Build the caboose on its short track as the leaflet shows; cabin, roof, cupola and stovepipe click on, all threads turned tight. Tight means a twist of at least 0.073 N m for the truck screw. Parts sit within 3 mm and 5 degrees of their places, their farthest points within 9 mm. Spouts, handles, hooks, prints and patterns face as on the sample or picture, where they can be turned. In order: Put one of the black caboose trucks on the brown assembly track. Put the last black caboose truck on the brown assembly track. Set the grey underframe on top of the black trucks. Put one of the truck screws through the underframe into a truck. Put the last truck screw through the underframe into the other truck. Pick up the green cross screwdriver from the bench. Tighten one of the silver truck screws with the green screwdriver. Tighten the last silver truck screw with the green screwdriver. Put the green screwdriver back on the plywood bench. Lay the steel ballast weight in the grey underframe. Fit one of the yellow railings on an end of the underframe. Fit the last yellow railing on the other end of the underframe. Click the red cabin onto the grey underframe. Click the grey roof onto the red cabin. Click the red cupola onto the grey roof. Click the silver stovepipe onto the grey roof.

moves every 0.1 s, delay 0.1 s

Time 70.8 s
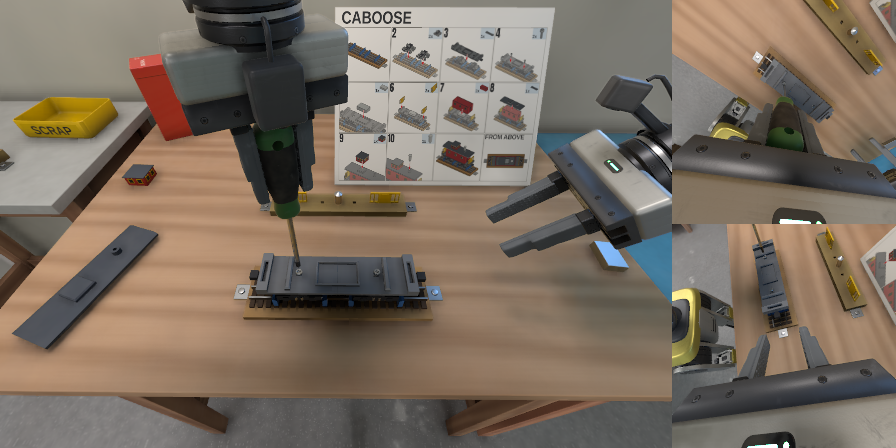C548 R543565308429571504505500600043e613565254 L483545305501600499589499546032e417472279 E500548

L500500500500499500500
hold
hold
L499504500500498501500
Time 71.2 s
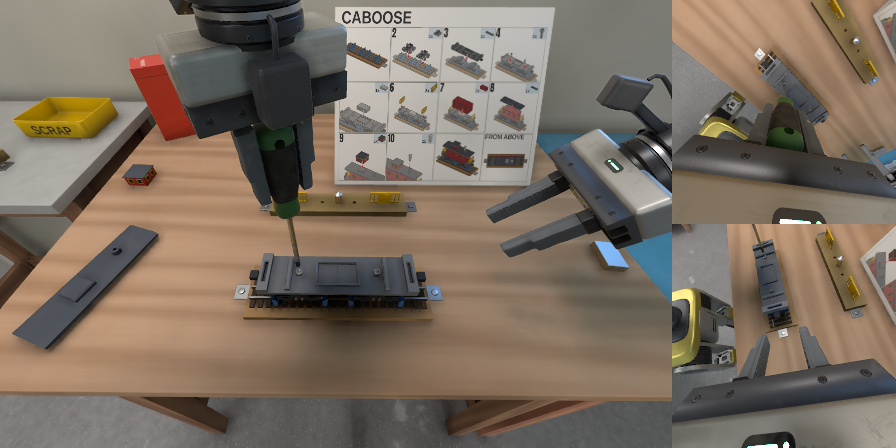C548 R543565308429571504505500600043e613565254 L483545305501600500586499551032e418472279 E500548

L499509500500497501500
L500511500500498500500
L500509500500501500500
L500505500500512500500
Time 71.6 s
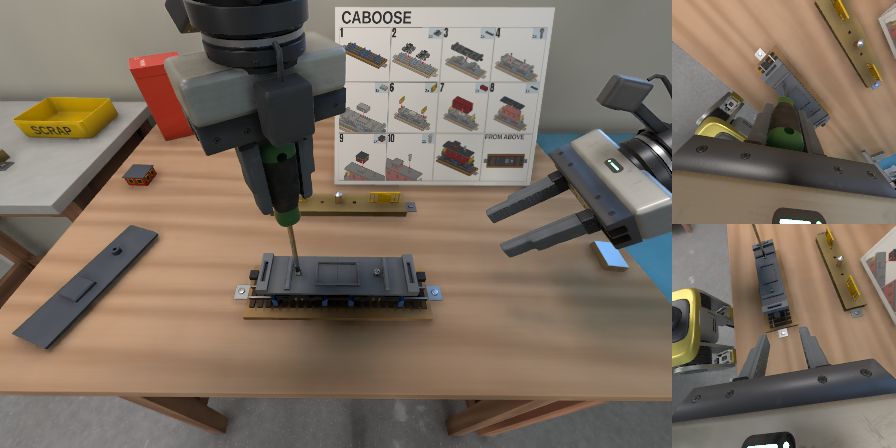C548 R543565308429571504505500600043e613565254 L483548305501600500585500553032e418472279 E500548

L500504499500525500500
L499504500499541500500
L499504500499554500500
L499504499499560500500e490519516
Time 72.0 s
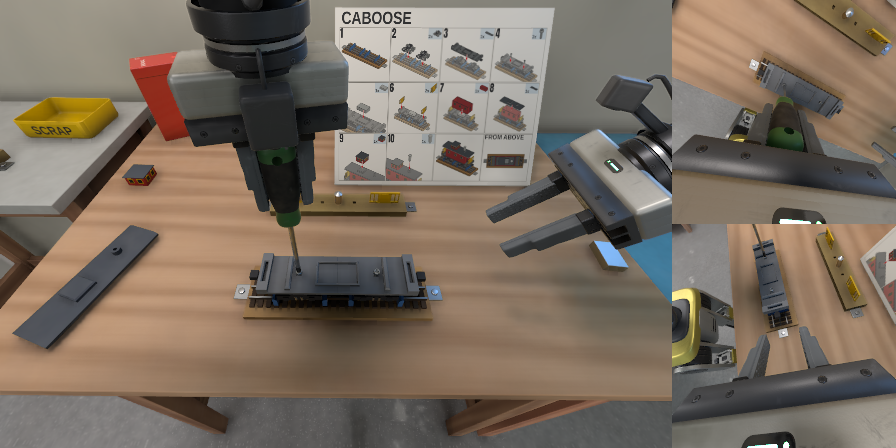C548 R543565308429571504505500600043e613565254 L483549305500600500599500512032e417475283 E500548

L499504499499561500500e492518514
L499504499499561500500e493519514
L498504500499561500500e493520514
L498504500498561500500e494520513
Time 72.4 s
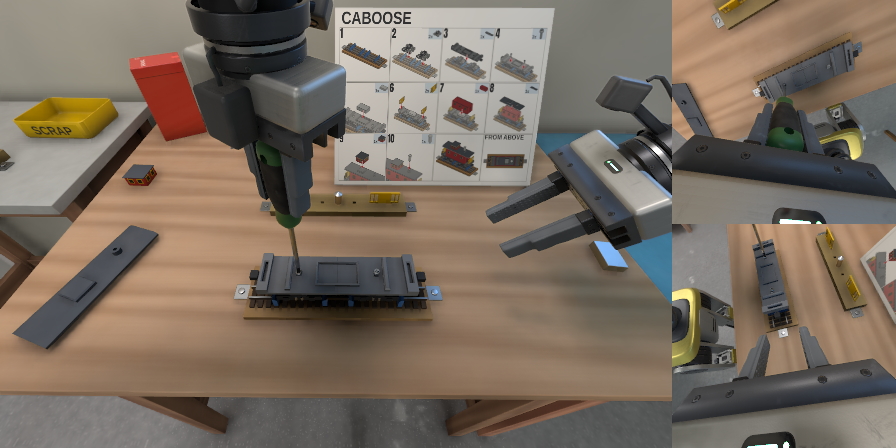C548 R543565308429571504505500600043e613565254 L482549305499600501572501431032e413482288 E500548

L498504500498561500500e496519512
L499504499499561501500
L499504499499561501500
L499504500499561501500
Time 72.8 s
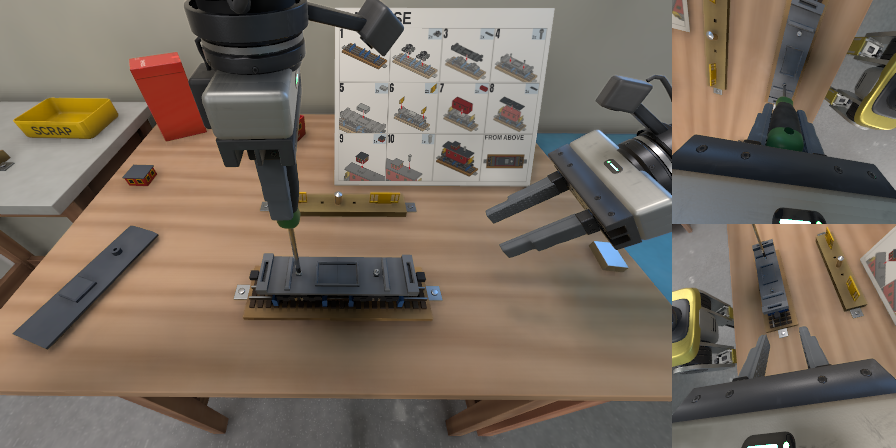C548 R543565308429571504505500600043e613565254 L482549305500600501492501400032e411490293 E500548

L498504500498561501500e499517509
L498504500498561501500e499515508
L499504500499561501500e500516508
L499504500499562502500e501516509
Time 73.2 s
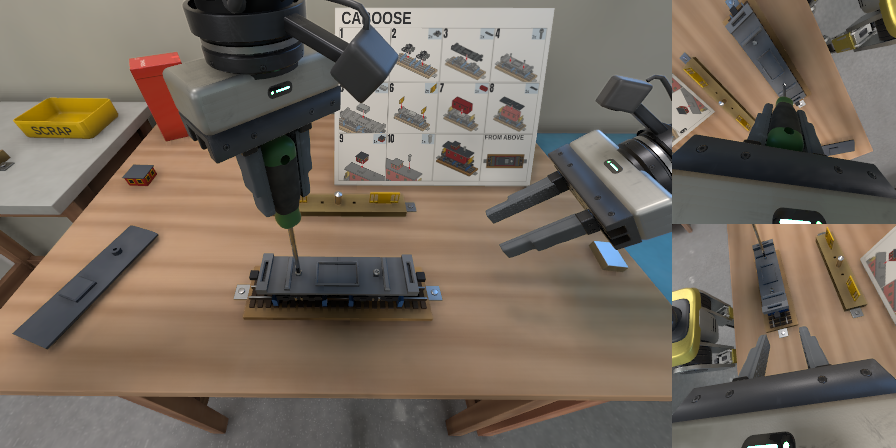C548 R543565308429571504505500600043e613565254 L482549306501600501418501443032e410497297 E500548

L499504500499561502500e502516508
L499504500499561502500e502514507
L499504500500561502500
L499504500500561501500
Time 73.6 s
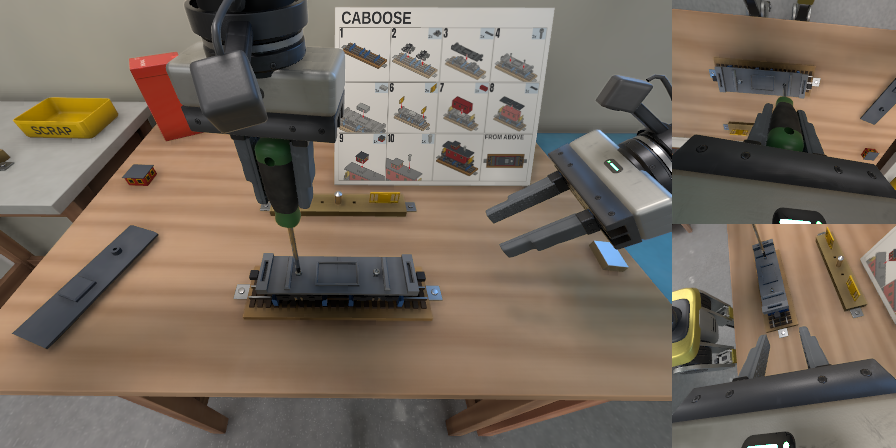C548 R543565308429571504505500600043e613565254 L483549306501600501407500538032e411504300 E500548

L499504500500559501500
L499504500500549501500
L499504500500535502500e502506503
L499503500500515501500
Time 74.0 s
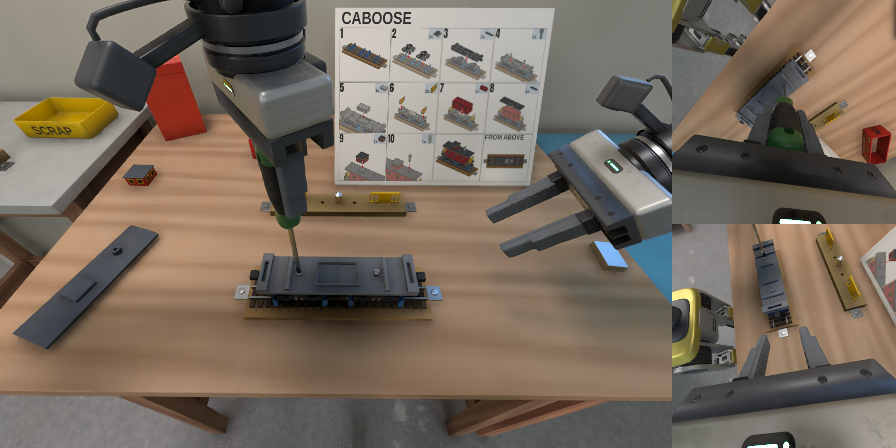C548 R543565308429571504505500600043e613565254 L483549306501600501450500586032e411509302 E500548

L499502500500500501500
L499498501500495501500
L499495501500495501500
L499495500500489501500
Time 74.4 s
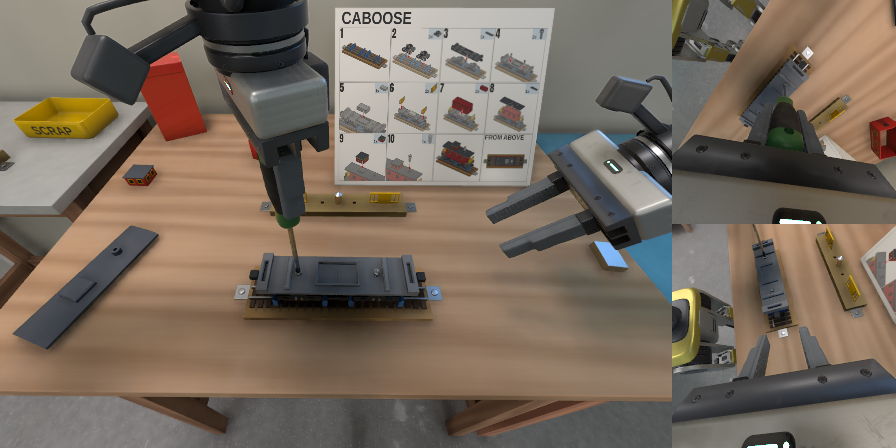C548 R543565308429571504505500600043e613565254 L483548306501600501452500588032e412508302 E500548

L499497500500479500500
L499498500500463500500
L499498500500449500500e498486494
L500499500500443500500
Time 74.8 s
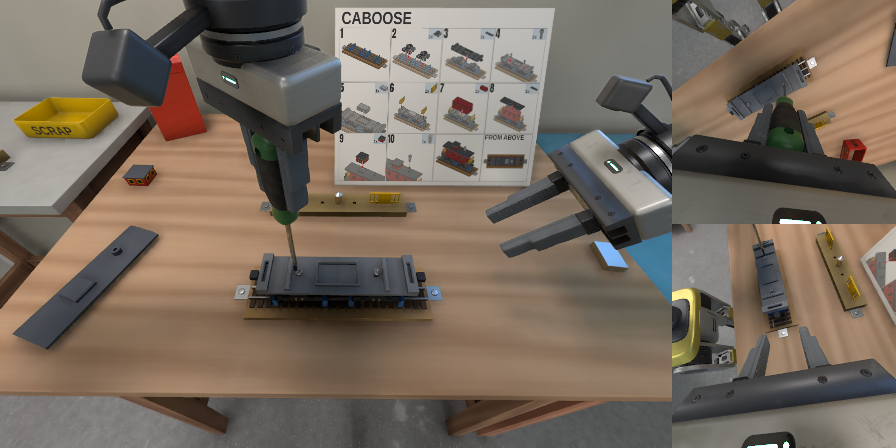C548 R543565308429571504505500600043e613565254 L482547306500600501415499553032e411504301 E500548

L500499500500441500500
L499499500500441500500e497484492
L499499500500441500500
L499499499500441500500
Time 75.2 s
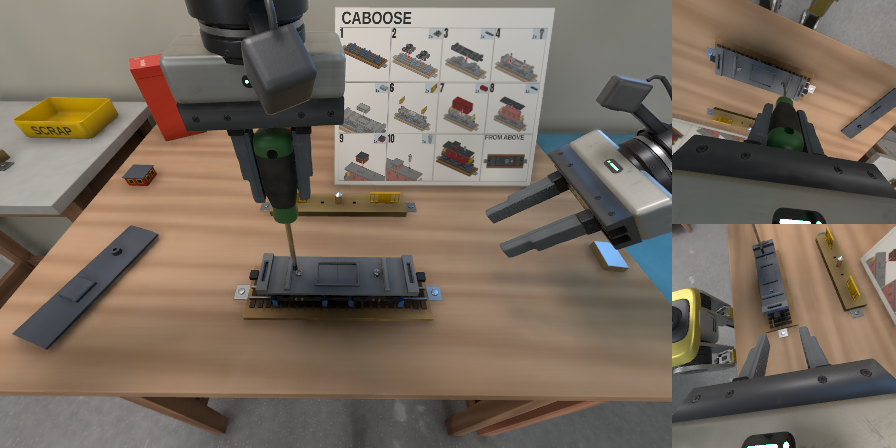C548 R543565308429571504505500600043e613565254 L482547306499600501402499480032e411499298 E500548

L500499499500441500500e500485492
L500499499500441500500
L500499499501441500500
L500499499501441500500e501483490
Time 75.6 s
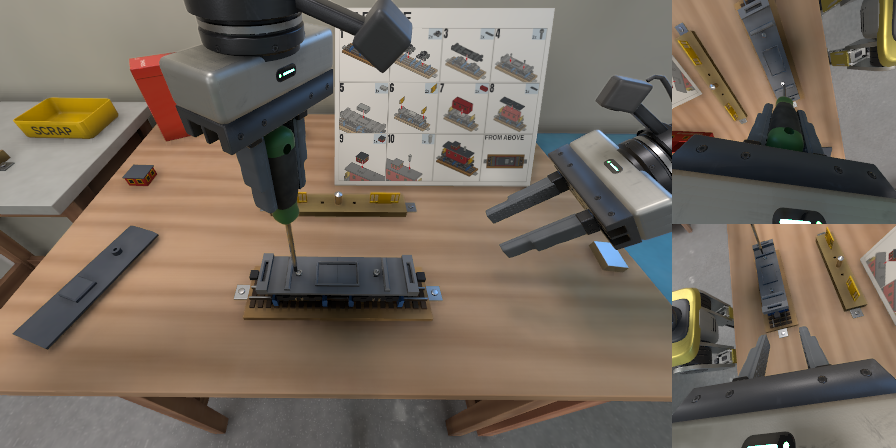C548 R543565308429571504505500600043e613565254 L482547305499600500452499412032e411493295 E500548

L500499499500441500500
L501498499500441500500
L501499500500441500500e504483488
L501499500500440500500
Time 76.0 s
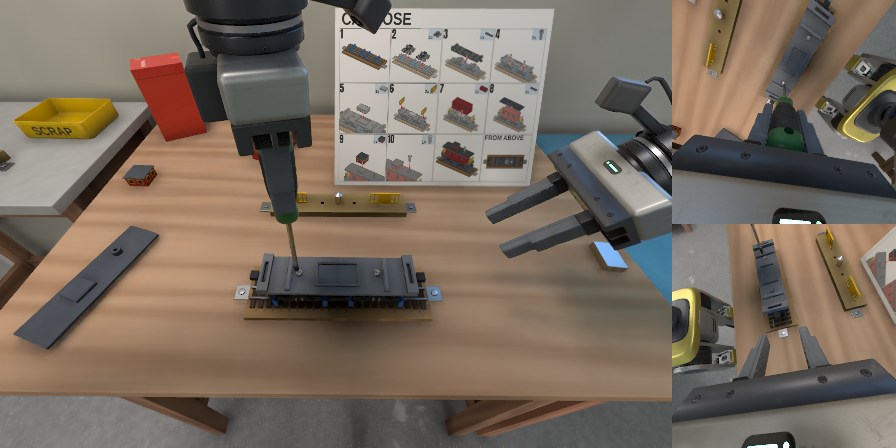C548 R543565308429571504505500600043e613565254 L482546305499600499536500407032e412487291 E500548

L501499499501440500500
L501499500501441500500e506481485
L500499500500441500500
L501498500500441500500
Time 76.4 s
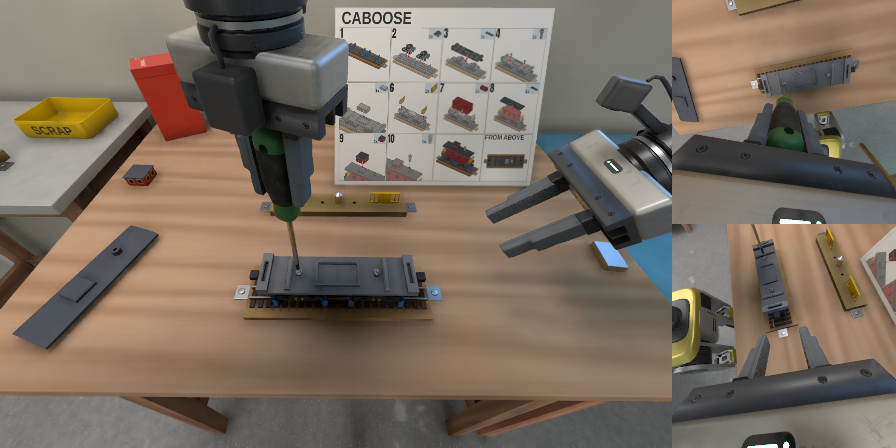C548 R543565308429571504505500600043e613565254 L482546305500600499598500479032e415477284 E500548

L501499500500443500500e510482484
L500499501500453500500
L500499500500466500500
L500499500500482500500
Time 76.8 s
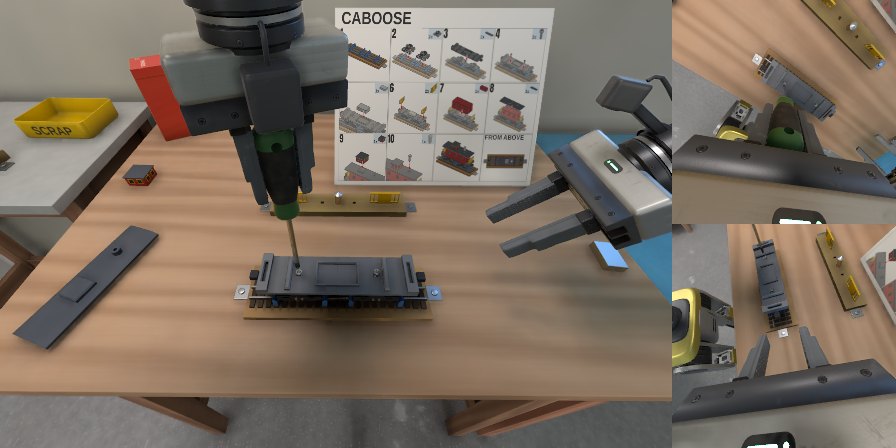C548 R543565308429571504505500600043e613565254 L483545305501600500591500541032e418472279 E500548

L500500500500494500500
L500500500500499500500
hold
L500500500
L500504500500498500500
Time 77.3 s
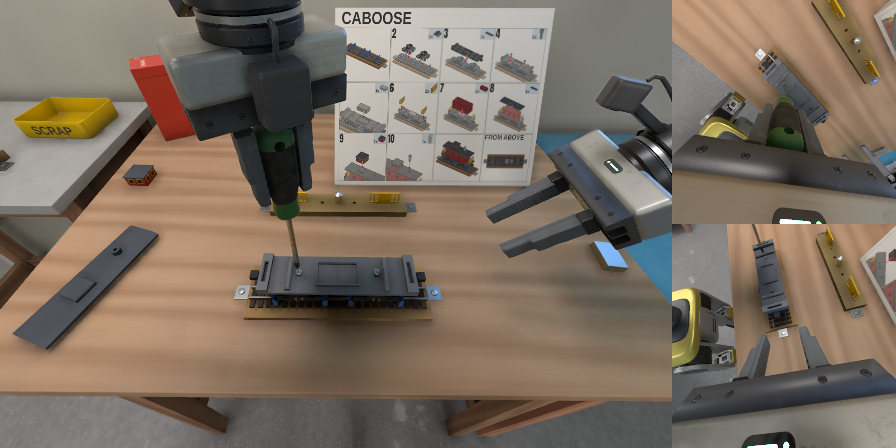C548 R543565308429571504505500600043e613565254 L483545305501600500586500551032e419470278 E500548

L500509501500497500500
L500510501500497500500
L500509500500501500500
L500506499500512500500
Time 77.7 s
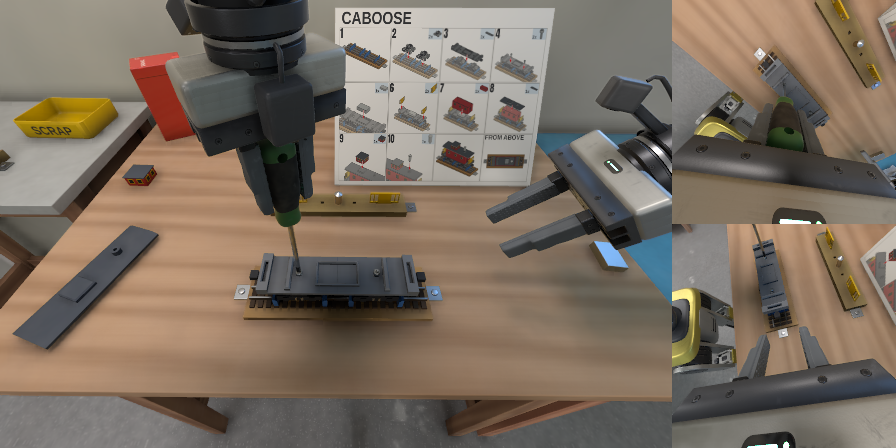C548 R543565308429571504505500600043e613565254 L483549305501600500584500554032e419471278 E500548

L500504499500526500500
L499504500500542500500
L499504500499554500500e490517515
L499504500499559500500e491518515
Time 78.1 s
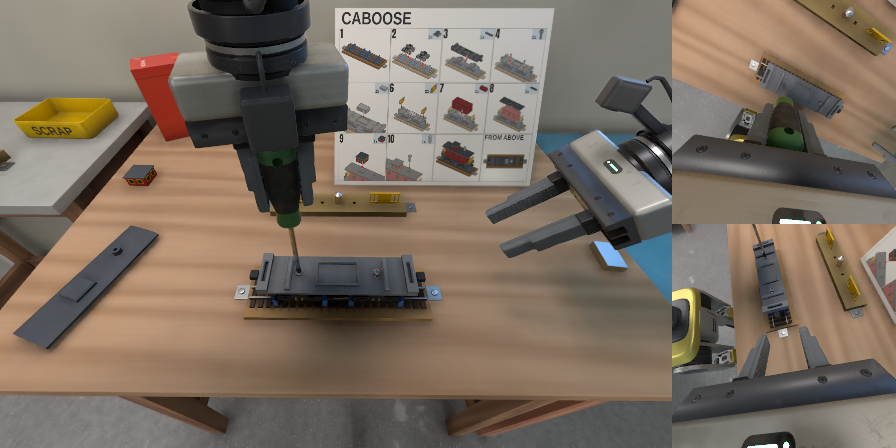C548 R543565308429571504505500600043e613565254 L483549305500600500599500511032e417474282 E500548

L499504499499560500500e491519515
L499504499499561500500e491520515
L499504500499561500500e492520515
L499504500499561500500e493520514
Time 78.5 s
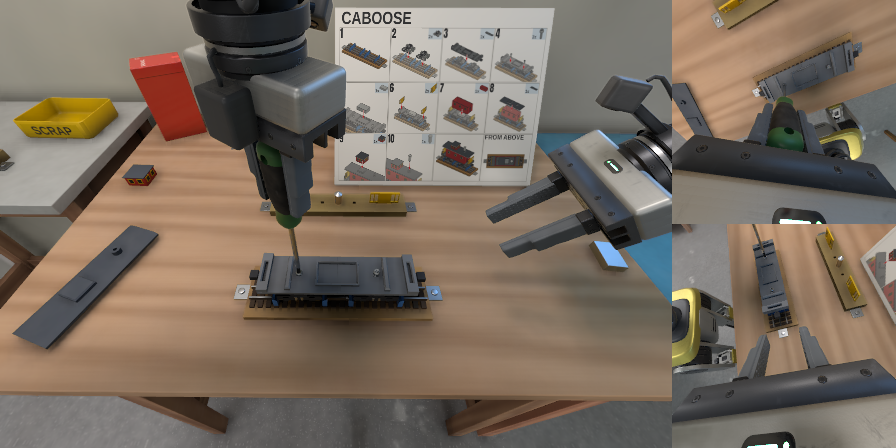C548 R543565308429571504505500600043e613565254 L482549305499600501564501423032e413483289 E500548

L499504500498561500500e494520513
L499504500498561500500e495520512
L499504500499561500500e496519511
L499504499499561500500e497518511
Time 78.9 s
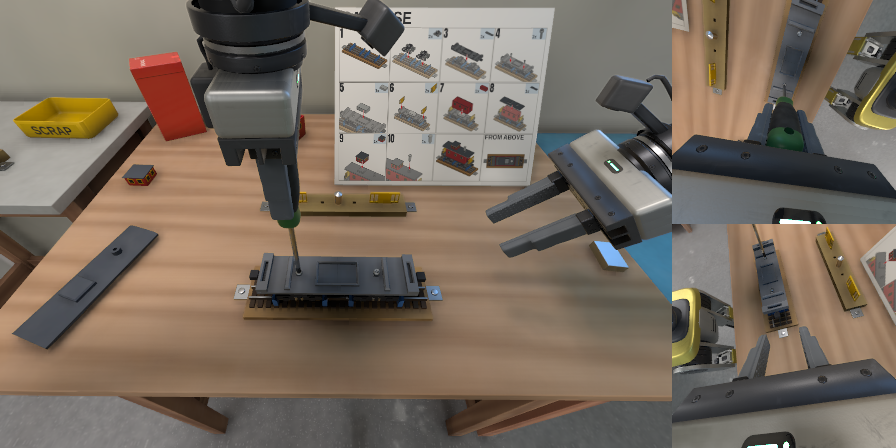C548 R543565308429571504505500600043e613565254 L482549306500600501482501402032e411490293 E500548

L499504500499562501500e498517510
L499504500499562501500e499518510
L499504500499561501500e499518509
L499504500499561501500e500517509
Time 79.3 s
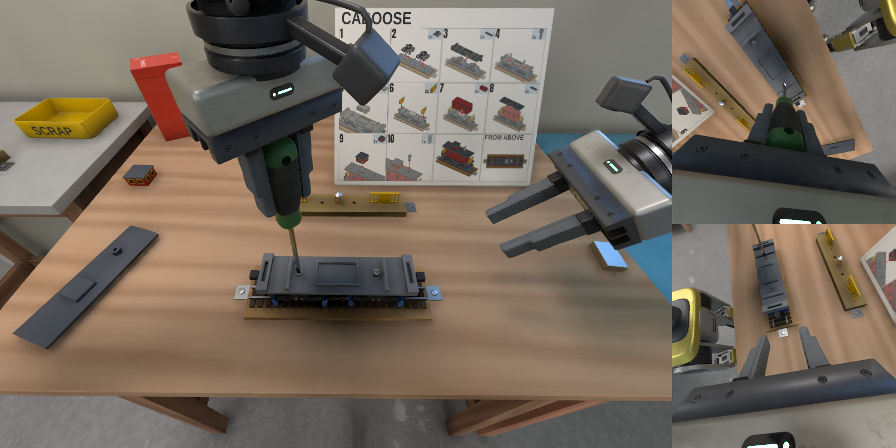C548 R543565308429571504505500600043e613565254 L482549306500600502412501452032e411497297 E500548

L499504500499561501500e500516508
L499504500499561501500e501516507
L499504500499561502500e502515507
L499504500500561502500e503515507
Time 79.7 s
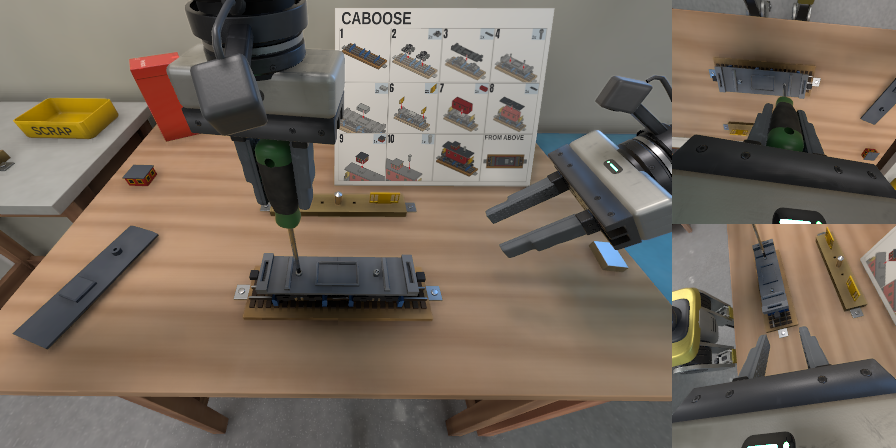C548 R543565308429571504505500600043e613565254 L483549306501600501404501527032e410501299 E500548

L499504500500559501500e502516507
L499504500500549501500e502512505
L499504500500535501500
L499503500500515501500
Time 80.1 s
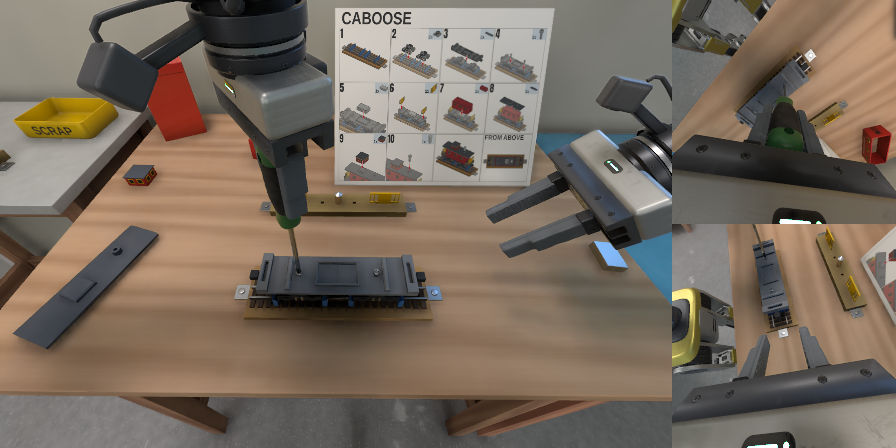C548 R543565308429571504505500600043e613565254 L483549306501600501454500589032e411507302 E500548

L499502500500500501500
L499498501500495501500
L499495500500496501500
L499495500500489501500
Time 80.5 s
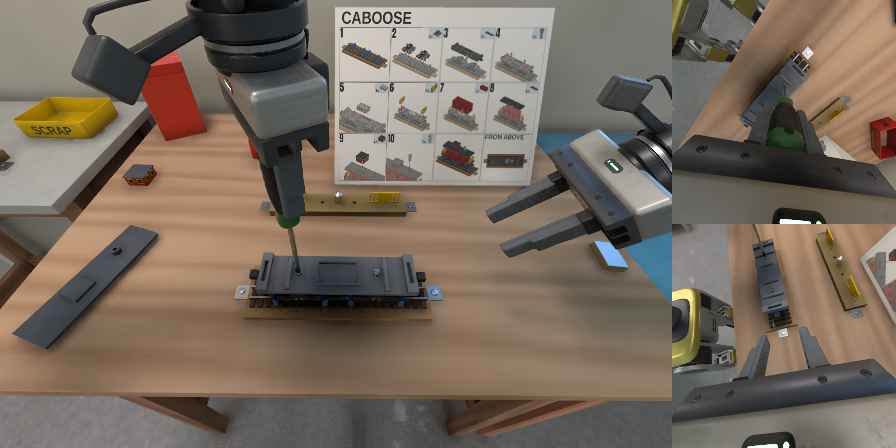C548 R543565308429571504505500600043e613565254 L483548306501600501452500588032e411507302 E500548

L499497500500479501500
L500498500500463500500
L500498500500449499500e498486494
L499499500500442500500
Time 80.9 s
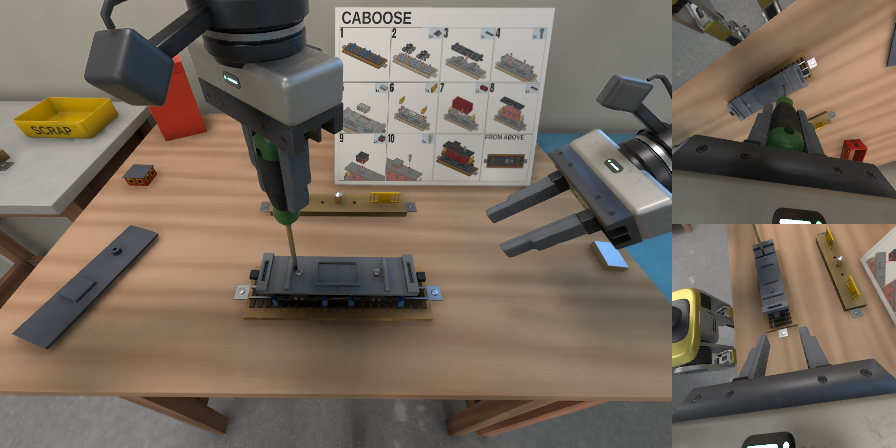C548 R543565308429571504505500600043e613565254 L483547306500600501421499562032e412505301 E500548

L499499500500441500500
L499499500500441500500e499485492
L499499500500441500500
L500499499500441500500
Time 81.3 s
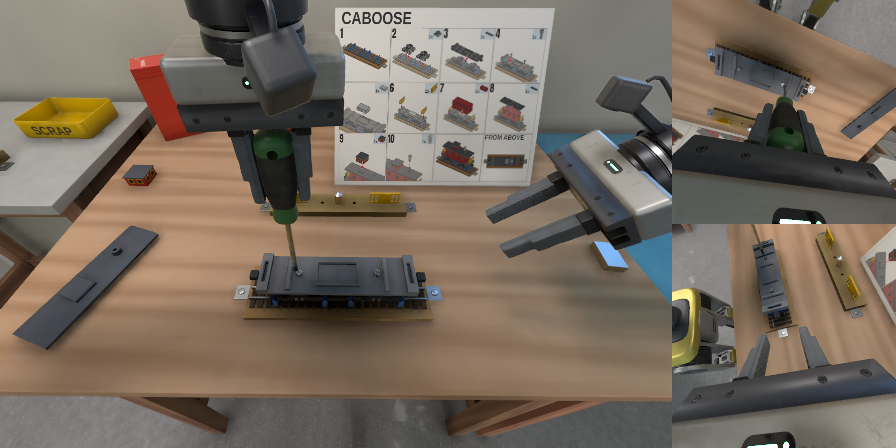C548 R543565308429571504505500600043e613565254 L482547306499600500402499480032e411498298 E500548

L500499499500441500500e500484491
L500499500501441500500
L500499499501441500500
L500499499500441500500e502483490
